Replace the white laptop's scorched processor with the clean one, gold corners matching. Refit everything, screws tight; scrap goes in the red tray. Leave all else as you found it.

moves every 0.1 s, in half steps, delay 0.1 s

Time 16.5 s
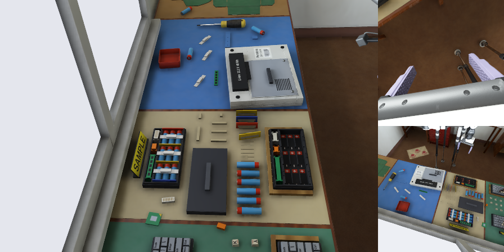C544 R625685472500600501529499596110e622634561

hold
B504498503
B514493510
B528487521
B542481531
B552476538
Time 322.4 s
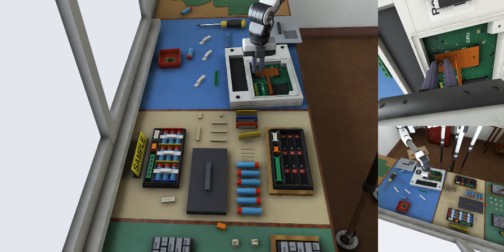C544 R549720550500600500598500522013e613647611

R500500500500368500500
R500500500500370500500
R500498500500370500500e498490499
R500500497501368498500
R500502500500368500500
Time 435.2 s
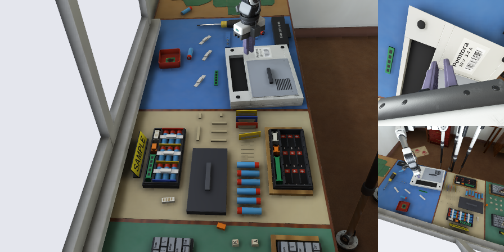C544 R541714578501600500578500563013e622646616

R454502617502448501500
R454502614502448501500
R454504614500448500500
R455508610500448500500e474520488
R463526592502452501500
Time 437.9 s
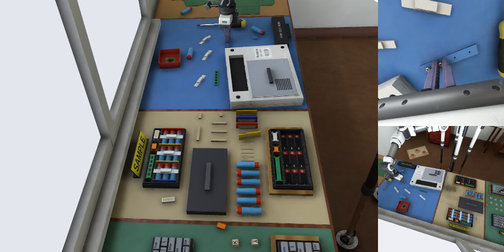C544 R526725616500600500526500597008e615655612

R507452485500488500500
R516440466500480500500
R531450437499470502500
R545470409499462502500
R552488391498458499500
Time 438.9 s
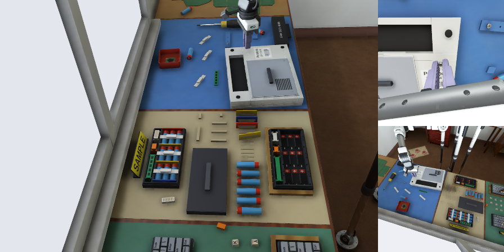C544 R545714576500600501471499596008e625646617

R554500386498458499500
R554500386498460499500
R554500388500460500500
R554500388500460500500
R556500387500458500500
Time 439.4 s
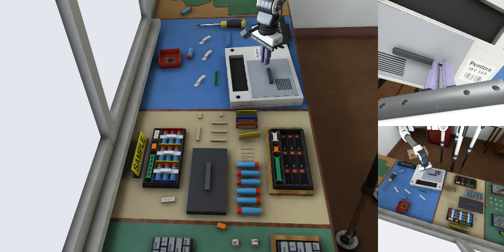C544 R559714548500600501440499580008e619646614

R556500387498458499500
R554500388498458499500
R553500393498460499500e436510458
R546502407500462500500
R535506429500466500500
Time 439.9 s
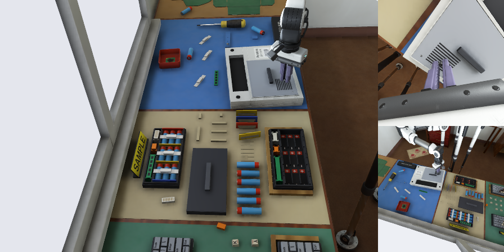C544 R572714522500600501416500554008e604647605

R521510457498476499500
R510510479498484499500
R502508494
hold
R500500500
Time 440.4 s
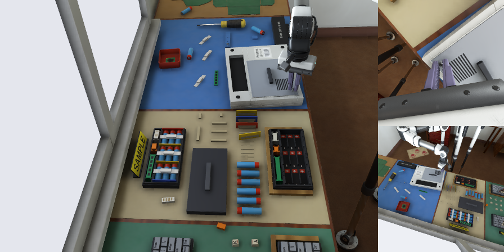C544 R575716516500600500410500543008e600648601

hold
hold
hold
R500500503
R503500505
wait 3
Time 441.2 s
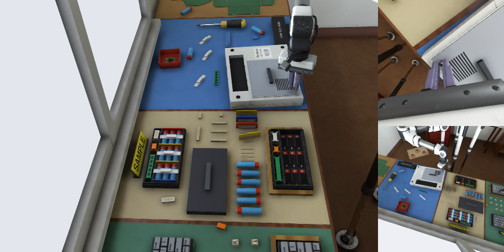C544 R576716517500600500410500543008e600648602

R499502502
R500502503
R500504500
R500506497
R498506499
R500506500
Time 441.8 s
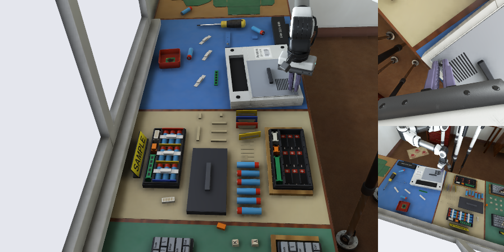C544 R576717517501600500410500543008e600648602

R500506500
R500508500
hold
hold
hold
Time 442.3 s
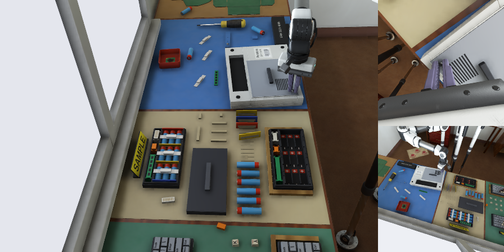C544 R576718517500600500410500543008e600649602

hold
R500500500500508500500
R500500500500550500500
R500500500500596500500
R502500501500624500500e503516503
R502500501500630500500
R500502503500630500500
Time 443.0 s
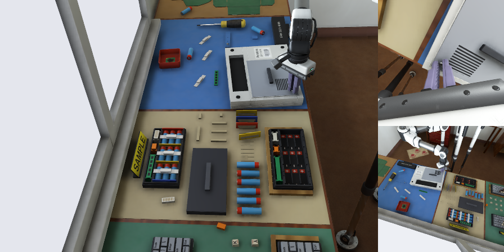C544 R576718516500600500454500589008e601651602

R499502502500630500500
R500500503498630499500
R499500502500632500500e503520503
R500500503500632500500
R500500503500632500500
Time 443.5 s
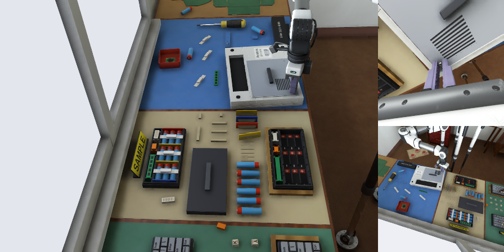C544 R576718516500600500560500580008e601656602

R500500503500630500500
R500500503500630500500
R500500503500632500500
R500500503498632499500
R502500504498632499500e504528501
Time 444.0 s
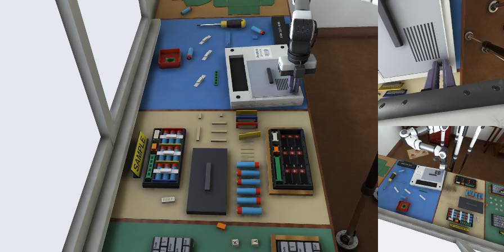C544 R575718516499600500598500481008e602660602

R502500504500632497500
R502500504500632497500
R502500504501630498500e504524495
R502500504501630498500
R502500504501630498500
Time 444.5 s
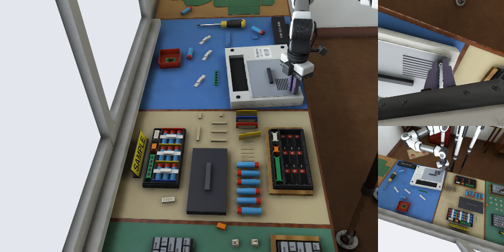C544 R575718516499600500526500403008e603667602

R502500504500632497500
R502500504500632497500e501506498
R503500503500632497500e499490502
R502500501501630498500
R502500501501630498500
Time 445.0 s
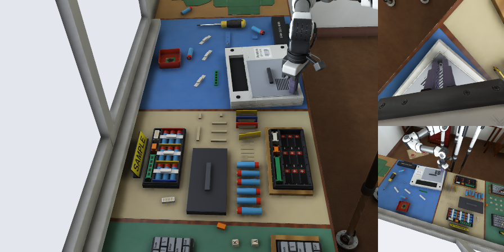C544 R575718516500600499424499435008e603668602

R500500503501622498500
R500500503500582500500
R500500503500536500500
hold
hold
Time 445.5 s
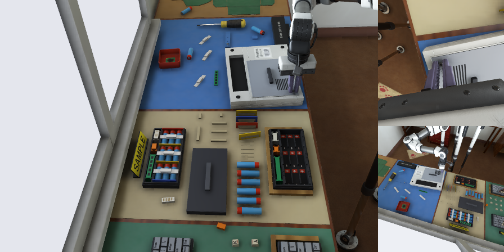C544 R575718516500600500400500499008e603671601

R500500500500500500500
hold
hold
hold
R500500500500500500510
R500500500500500500505
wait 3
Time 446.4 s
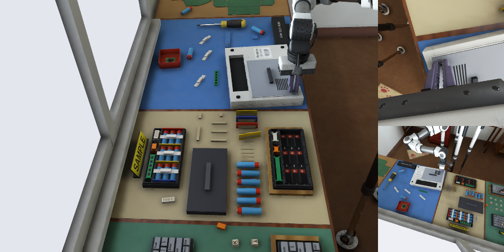C544 R575718516500600500400500500013e603672601

hold
R500500500500496500500
R502500501500458500500
R500500503501410498500
R500500503502378501500
R500500500502370501500e495474503
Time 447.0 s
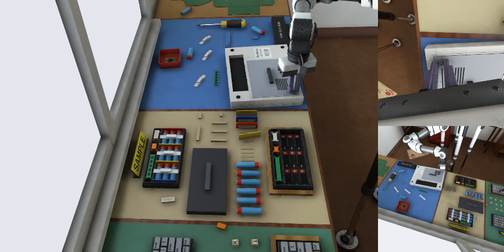C544 R575718517500600500408500462013e603667602

R500500500500368500500
R500498500500368500500
R500498500500368500500
R501500498502370501500e497480500
R498500499502370501500
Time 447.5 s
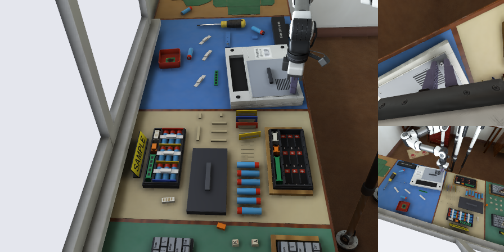C544 R576718517500600500495500400013e602661602

R500500500500368500500
R500500500500368500500e499482502
R500500500500368500500
R500500500500368500500
R500500500502368501500e497482500
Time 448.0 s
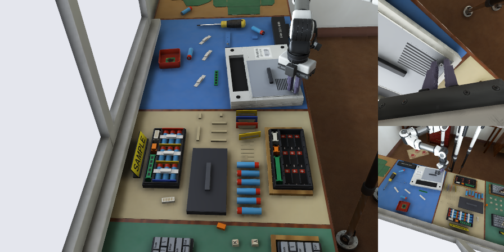C544 R576718517500600500588500452013e601656602

R500498500502370501500
R500500500500370500500
R500498500500368500500e500486500
R500500500500368500500
R500500500500368500500
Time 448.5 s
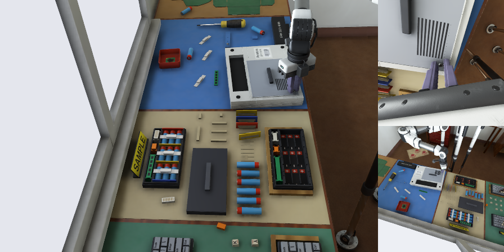C544 R576718517500600500581500559013e601652602

R500500500502368501500e497486497
R500500500502368501500
R500500500502368501500
R497498500500370500500
R500500500501370498500e498490499
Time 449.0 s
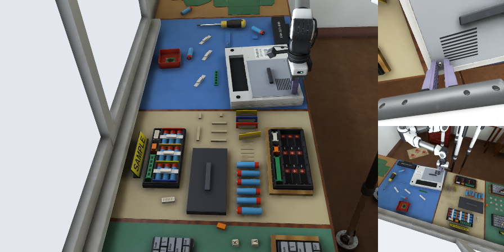C544 R576718517500600500482500598013e601648602

R500500500503370500500
R500500500502372501500
R500498500500408500500
R500500500500456500500
R500500500
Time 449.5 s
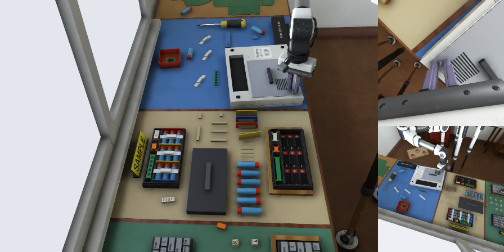C544 R576718517500600500409500542013e600646602

hold
hold
R500500500500500500487
hold
hold
hold
